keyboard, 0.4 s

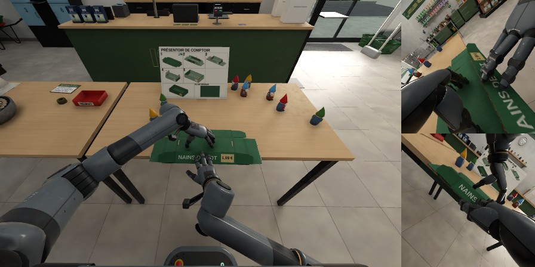R 11 593 267, -2 99 11, -16 -11 98, 52, tips 71 87 86, 34 146 92, 6 164 82, -23 150 89. L -5 568 441, 2 100 3, -100 2 -8, 96, tips 17 11 121, 29 -107 123, 6 -109 124, -18 -107 121. Base. Head 0 48. Camera 1344, 0 74 67, 100 0 0

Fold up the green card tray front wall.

R> r1 s1 x2 middle 0 -4 9 ring 0 -1 2 L> x9 thumb 1 -1 0 middle 0 1 0
